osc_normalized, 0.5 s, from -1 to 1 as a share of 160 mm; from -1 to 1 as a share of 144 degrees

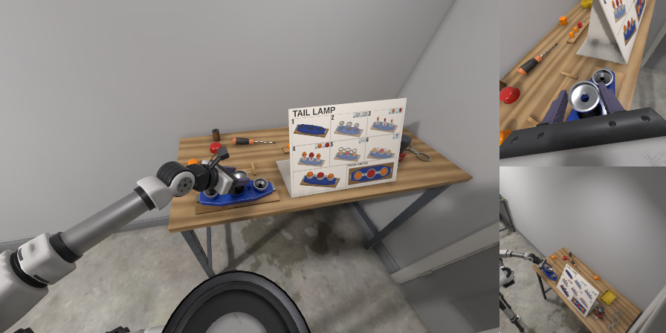R 643 -42 99, 46 -67 -58, -82 -58 1, 57. Base. Camera 250 -13 538, 69 -11 -71, -16 -99 0

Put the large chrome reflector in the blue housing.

[-0.048, 0.054, -0.036, -0.001, -0.003, 0.000, 0.08, 0.000, 0.000, 0.000]
